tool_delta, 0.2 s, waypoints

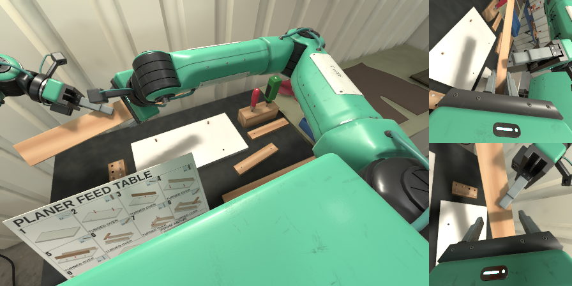R -250 328 346, -69 67 29, -45 -71 55, 82. L -297 336 347, 85 53 1, 45 -71 -55, 19. Base. Head -25 55. Camera 649, 0 82 58, 100 0 0

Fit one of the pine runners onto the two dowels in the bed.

R485495471507499504491 L503497502500501502481 B500500500
